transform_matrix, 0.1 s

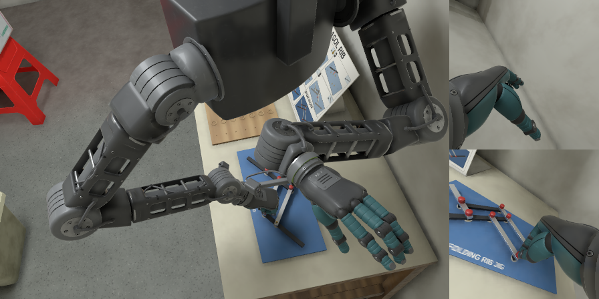R 131 -103 56, 0 0 -100, 52 86 0, 0, tips 15 42 124, 16 53 126, 6 44 71, -10 40 62. L 446 -154 505, 84 0 -55, -55 0 -84, 96, tips 15 12 123, 21 -106 124, 4 -106 125, -13 -107 122. Base. Camera 507 -376 1048, -52 25 -82, 56 82 -11
right matrix: -0.856 0.517 -0.003 0.131 0.517 0.856 0.002 -0.103 0.003 0.000 -1.000 0.056; gripper: 0.000; thumb: 0.015 0.042 0.124; index: 0.016 0.053 0.126; middle: 0.006 0.044 0.071; ring: -0.010 0.040 0.062
left matrix: -0.006 -0.549 0.836 0.446 -1.000 0.004 -0.004 -0.154 -0.001 -0.836 -0.549 0.505; gripper: 0.096; thumb: 0.015 0.012 0.123; index: 0.021 -0.106 0.124; middle: 0.004 -0.106 0.125; ring: -0.013 -0.107 0.122
base: 0.000 0.000 0.000

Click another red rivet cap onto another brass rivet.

right matrix: -0.856 0.516 0.000 0.131 0.516 0.856 0.003 -0.103 0.002 0.003 -1.000 0.051; thumb: 0.015 0.047 0.123; index: 0.017 0.048 0.124; middle: 0.006 0.044 0.068; ring: -0.010 0.041 0.060
